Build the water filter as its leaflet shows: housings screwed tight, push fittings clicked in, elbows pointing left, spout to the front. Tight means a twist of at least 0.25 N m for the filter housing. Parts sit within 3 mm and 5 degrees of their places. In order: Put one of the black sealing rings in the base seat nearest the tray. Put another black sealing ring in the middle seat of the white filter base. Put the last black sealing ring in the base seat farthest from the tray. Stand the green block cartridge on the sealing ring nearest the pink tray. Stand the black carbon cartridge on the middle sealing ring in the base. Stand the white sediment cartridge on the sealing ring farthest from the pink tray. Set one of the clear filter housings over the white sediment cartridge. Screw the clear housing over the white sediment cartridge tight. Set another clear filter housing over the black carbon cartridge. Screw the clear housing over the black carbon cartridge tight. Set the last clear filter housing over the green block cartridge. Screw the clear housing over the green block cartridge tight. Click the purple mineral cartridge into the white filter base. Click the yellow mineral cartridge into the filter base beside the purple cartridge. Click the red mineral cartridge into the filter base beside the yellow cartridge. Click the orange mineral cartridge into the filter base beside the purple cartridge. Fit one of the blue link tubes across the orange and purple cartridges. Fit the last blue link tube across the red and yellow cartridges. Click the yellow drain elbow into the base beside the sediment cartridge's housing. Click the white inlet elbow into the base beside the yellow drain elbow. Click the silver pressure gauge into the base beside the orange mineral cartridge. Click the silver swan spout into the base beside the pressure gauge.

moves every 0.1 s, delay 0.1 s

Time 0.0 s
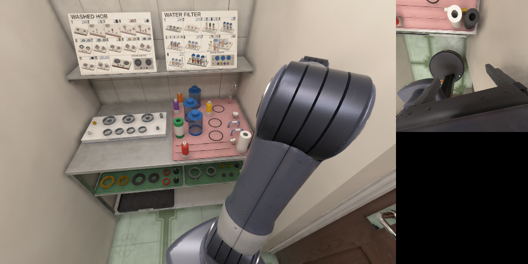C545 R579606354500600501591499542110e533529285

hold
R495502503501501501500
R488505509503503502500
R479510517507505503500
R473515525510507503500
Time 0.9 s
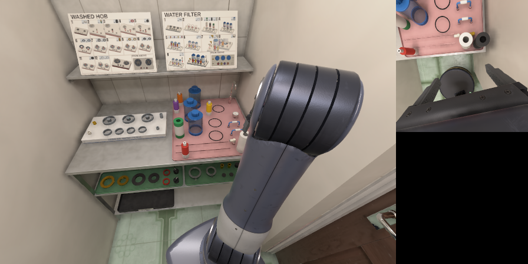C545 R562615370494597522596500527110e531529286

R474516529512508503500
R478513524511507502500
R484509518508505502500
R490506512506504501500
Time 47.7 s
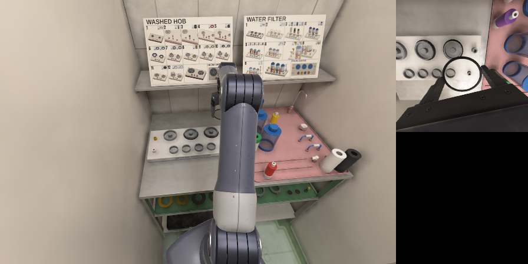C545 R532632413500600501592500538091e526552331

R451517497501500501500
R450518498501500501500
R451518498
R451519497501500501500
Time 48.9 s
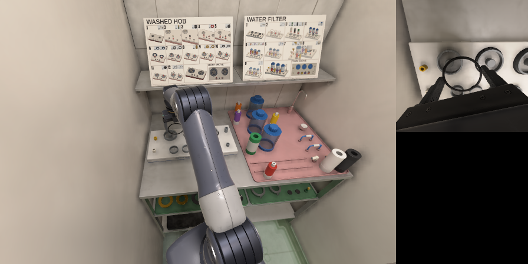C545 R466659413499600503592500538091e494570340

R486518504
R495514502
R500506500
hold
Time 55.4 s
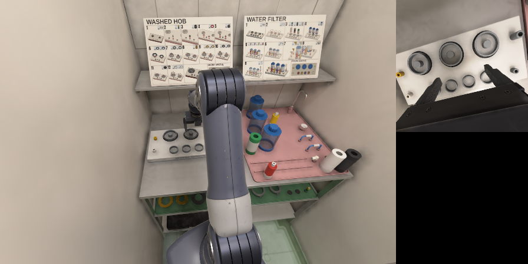C545 R506649404499598521600499508105e516545322

R552490489501510500500
R551490489501510500500
R552490489501510500500
R551491489501510500500
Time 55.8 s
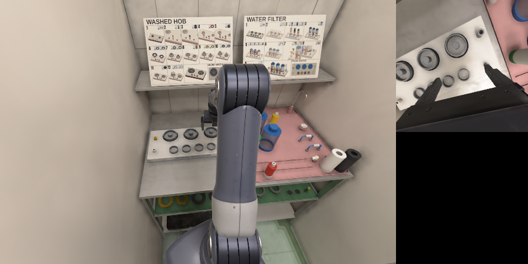C545 R526645399501597523600500495105e523541317

R552492489501510499500
R551492489501510499500
R551492489501510499500
R552492490501510500500
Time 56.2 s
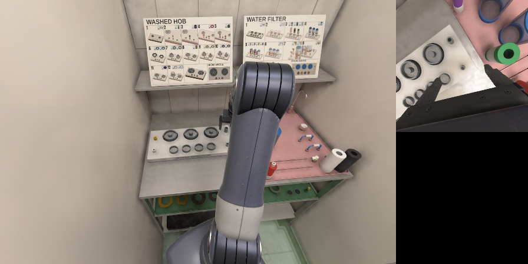C545 R548642395505597524598500480105e530539312

R552494490501510500500
R549496491501509499500
R541502493501508499500
R532508496501506499500
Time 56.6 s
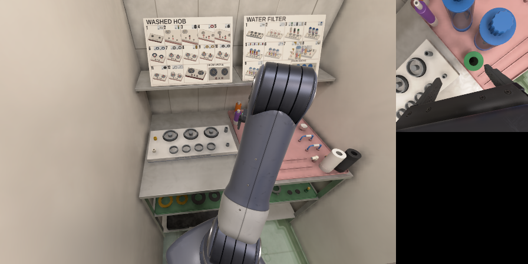C545 R570640391509597525594500466105e538538310

R520511500500504499500
R509510502
R502506501
hold
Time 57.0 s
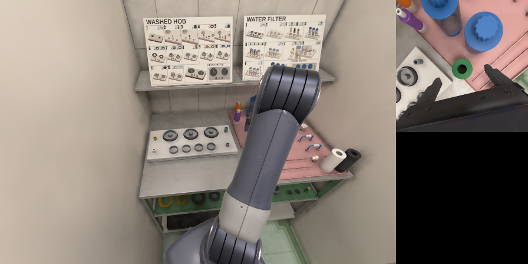C545 R578644391510596524592500462105e542541312

R500500499
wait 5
R499500500
hold
hold
hold
R500508501501500500475
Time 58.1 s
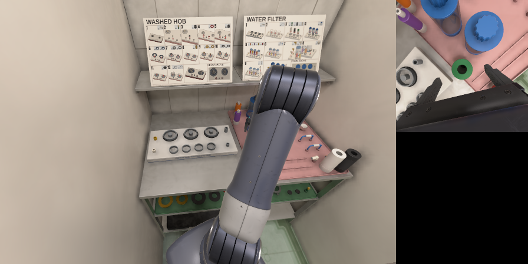C545 R577645391511596524592499462105e542541313

R501518503
R503524505
R503524506
R502520505
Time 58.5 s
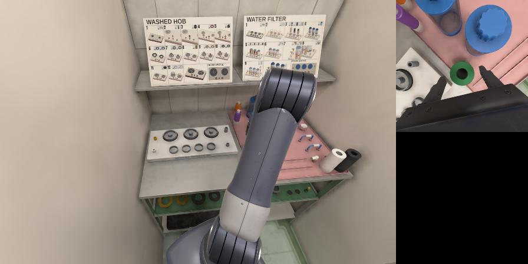C545 R578653392511596525592500462080e544544316

R501513503
R500506501500500500500
hold
R500499499
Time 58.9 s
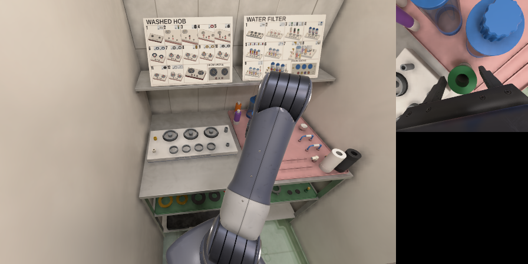C545 R579658394510596525592500462080e546547321

hold
hold
R500499499500500500467
hold
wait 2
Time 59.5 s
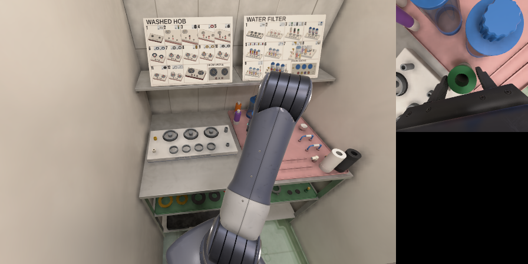C545 R579658394510596525592500462057e546547320

hold
hold
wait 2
R499490500
R498479501
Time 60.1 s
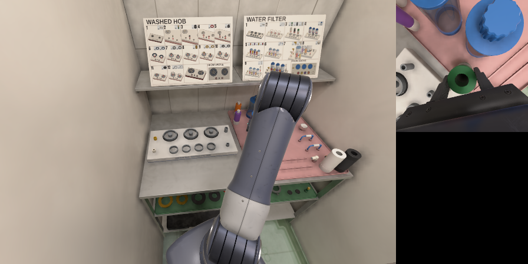C545 R579657394510596524592500462057e546547320

R491469504
R482466508
R471468514
R463475518
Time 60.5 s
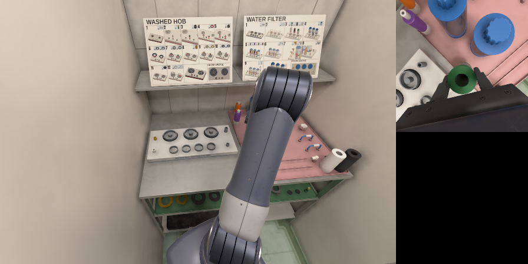C545 R571643398510596525592500462057e540542316

R458481519
R456484519
R455486519
R455489519500500501500
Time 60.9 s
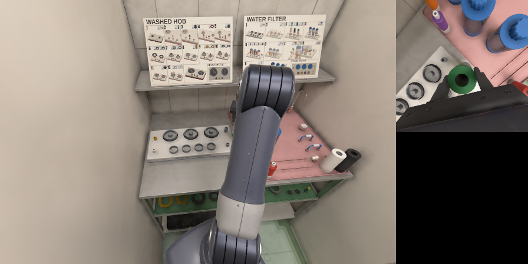C545 R555636405511596524592500462057e534542317

R455491520
R457494521
R457497523
R460501523
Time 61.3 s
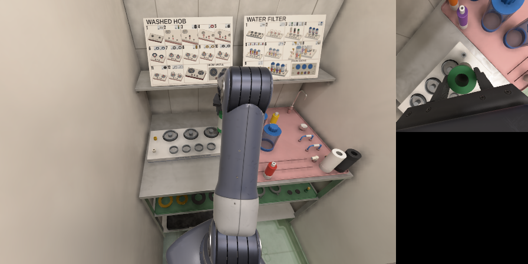C545 R533633416510597524592500462057e524546324

R469508518
R479513512501500500500
R489514506
R496511501
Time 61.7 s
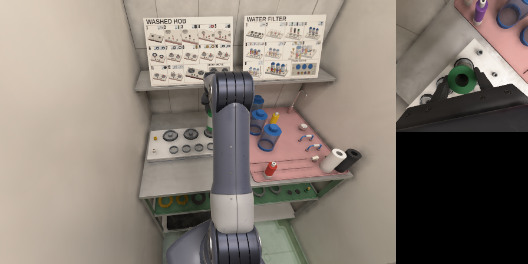C545 R523639422510596525592500461057e520551330

R500505499
hold
R501499499
hold
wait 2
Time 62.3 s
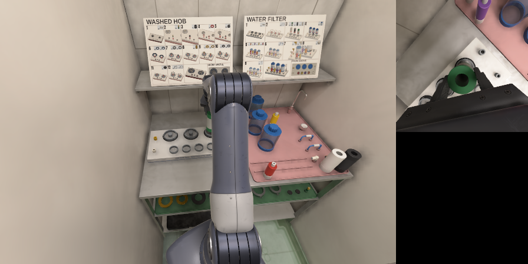C545 R523640422510596525592500462057e520551330

hold
hold
hold
R501498499
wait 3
R500505499
R500511499
R500513499
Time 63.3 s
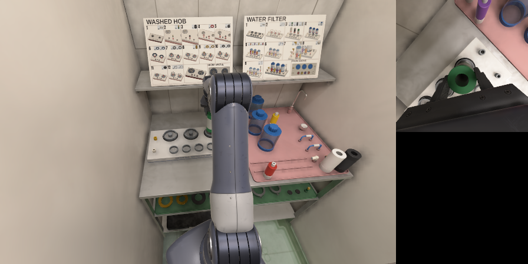C545 R523642423510596525592500462057e520551330

R500512499
R500512499
R500509499
R500504499
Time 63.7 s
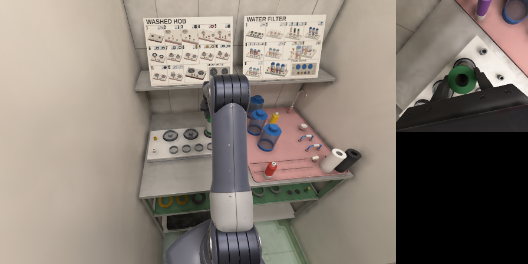C545 R523648423510596525592500461057e520554333

hold
R500499499
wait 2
R500500499500500500519
hold
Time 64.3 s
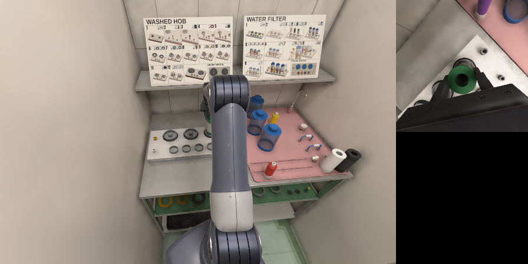C545 R523649423510596525592500461062e520554333

hold
hold
hold
hold
R500491497500500500504
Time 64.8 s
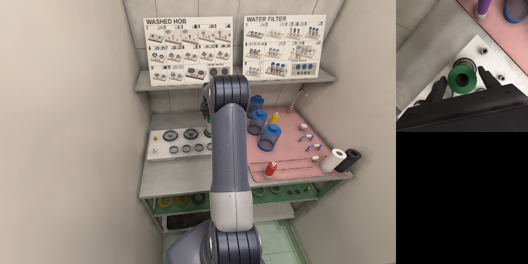C545 R523649423510596525592500461076e520554333

R499483495
R498480494
R499479494
R506476492501501500500
